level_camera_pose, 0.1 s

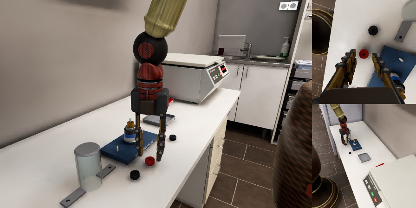R -11 313 482, 1 100 0, -99 1 17, 42. Base. Camera 1112, 1 34 94, 100 -2 0
R497578371501600500401501517042 B500500500

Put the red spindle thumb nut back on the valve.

R498580370500600500401500517042
